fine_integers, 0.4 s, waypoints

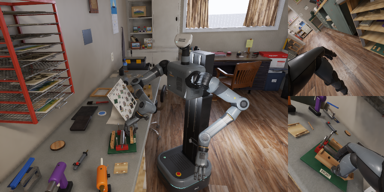R 556 95 822, 2 1 -100, 95 -30 2, 14, tips 17 32 123, 25 62 124, 6 62 125, -14 61 121. L 240 435 634, 0 0 -100, -71 -70 0, 96, tips 17 13 122, 29 -106 123, 6 -107 125, -18 -107 121. Base. Camera 902 1078 1568, -38 -83 -41, -90 43 -4
55560,9471,82247,25323,18489,383,1378,1689,3152,12326,2488,6199,12410,560,6162,12474,-1386,6137,12104,23968,43529,63377,28941,-12090,1,9600,1691,1271,12194,2906,-10602,12347,560,-10693,12458,-1799,-10700,12100,0,0,0

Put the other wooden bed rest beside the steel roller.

55658,9442,82134,25437,18320,-95,4,2087,6193,11063,2389,4427,11654,560,5054,11993,-1391,5787,12000,23950,43509,63399,28946,-12090,5,9600,1691,1271,12194,2906,-10602,12347,560,-10693,12458,-1799,-10700,12100,-2,-11,2
